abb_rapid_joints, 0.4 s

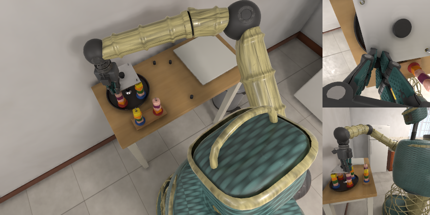R joints 120 -2 82 92 -60 -81 -78, 558 303 164, 0 -1 -100, -22 -98 1, 10. Torso joints 466. Base. Camera 50 148 905, 44 -3 -90, -19 -98 -6
MoveAbsJ [120.4,-1.5,81.9,92.4,-59.7,-81.5,-78.1], vmax, fine, tool0;
g_MoveTo 10.2;
Set_torso [466.3];
Set_base [0.0,0.0,0.0];

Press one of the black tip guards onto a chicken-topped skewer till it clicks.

MoveAbsJ [120.4,-1.4,81.9,92.6,-59.8,-81.2,-78.0], vmax, fine, tool0;
g_MoveTo 21.4;
